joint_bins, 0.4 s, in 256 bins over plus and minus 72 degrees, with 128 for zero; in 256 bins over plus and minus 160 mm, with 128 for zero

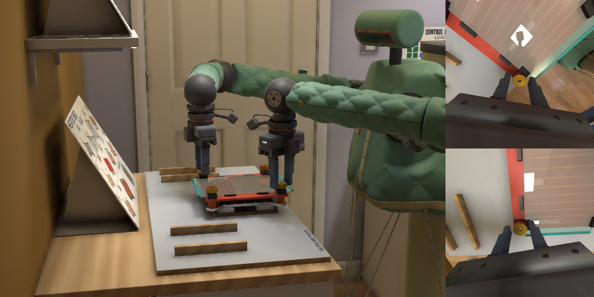R joints 102 -1 -90 80 -79 92 -110, 718 302 88, 0 0 -100, -20 98 0, 37. L joints -25 99 37 127 103 -94 163, 543 469 91, 0 0 -100, -86 -51 0, 37. Torso joints 484. Base. Camera 872 1803 501, -13 -96 -23, -99 14 -1

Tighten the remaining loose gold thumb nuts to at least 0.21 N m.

128 128 128 128 128 128 128 9 126 127 130 128 128 128 91 0 128 128 128 128
